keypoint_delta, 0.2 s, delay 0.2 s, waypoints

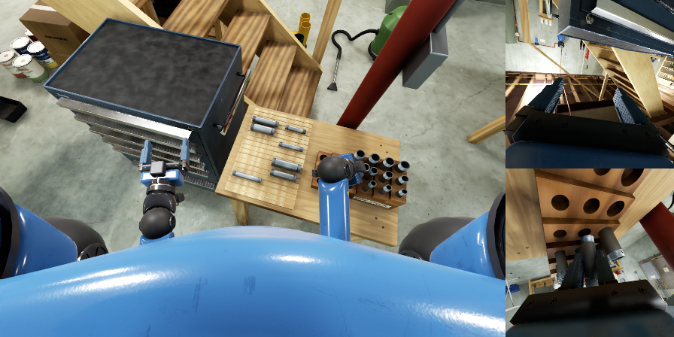R 357 665 291, 66 69 30, -22 -20 95, 26. L -244 522 308, -9 5 100, -100 0 -9, 94. Base. Head 0 66. Camera 1601, 0 91 41, 100 0 0

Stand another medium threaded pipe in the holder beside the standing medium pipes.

R499505500499497509503501490 L500500500 B500500500 E499500
